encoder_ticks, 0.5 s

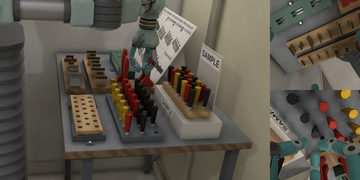R joints 90 9 -91 59 -124 108 81, 616 -53 146, 0 0 -100, -40 92 0, 17, tips 0 -21 144, 12 7 143, -12 7 143. L joints 106 40 -98 81 -116 115 -87, 566 268 248, 0 0 -100, 0 -100 0, 142, tips 0 82 147, 71 -41 147, -71 -41 147. Torso joints 322. Base. Camera 188 -1100 557, 33 85 -40, 94 -32 10
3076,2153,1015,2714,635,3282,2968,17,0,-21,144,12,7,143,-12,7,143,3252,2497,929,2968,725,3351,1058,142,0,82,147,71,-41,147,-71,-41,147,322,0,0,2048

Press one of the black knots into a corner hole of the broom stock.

3071,2153,1015,2714,634,3273,2960,32,0,-24,146,21,12,146,-21,12,146,3252,2497,929,2967,725,3351,1057,142,0,82,147,71,-41,147,-71,-41,147,322,0,0,2048
